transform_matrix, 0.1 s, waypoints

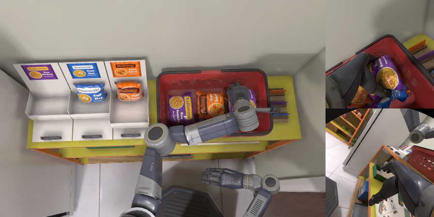R 288 -49 727, -3 50 -87, -6 86 50, 96, tips 15 -12 123, 21 106 124, 4 106 125, -13 107 122, -28 104 102. L 605 -70 919, 4 -15 -99, -96 -26 0, 96, tips 15 12 121, 21 -99 126, 4 -101 125, -13 -99 121, -28 -99 105. Base. Camera 207 163 2061, 26 5 -96, 21 -98 0
right matrix: -0.998 -0.064 -0.029 0.288 -0.070 0.865 0.498 -0.049 -0.006 0.498 -0.867 0.727; gripper: 0.096; thumb: 0.015 -0.012 0.123; index: 0.021 0.106 0.124; middle: 0.004 0.106 0.125; ring: -0.013 0.107 0.122; little: -0.028 0.104 0.102
left matrix: 0.261 -0.964 0.043 0.605 -0.953 -0.265 -0.149 -0.070 0.155 -0.002 -0.988 0.919; gripper: 0.096; thumb: 0.015 0.012 0.121; index: 0.021 -0.099 0.126; middle: 0.004 -0.101 0.125; ring: -0.013 -0.099 0.121; little: -0.028 -0.099 0.105
base: 0.000 0.000 0.000

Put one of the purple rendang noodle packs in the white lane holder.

right matrix: -0.997 -0.061 -0.039 0.288 -0.072 0.864 0.499 -0.049 0.003 0.500 -0.866 0.727
left matrix: 0.262 -0.964 0.046 0.605 -0.952 -0.266 -0.151 -0.070 0.158 -0.004 -0.987 0.920; gripper: 0.079; thumb: 0.016 0.005 0.123; index: 0.021 -0.093 0.127; middle: 0.004 -0.099 0.126; ring: -0.013 -0.098 0.121; little: -0.027 -0.099 0.106
base: 0.000 0.000 0.001
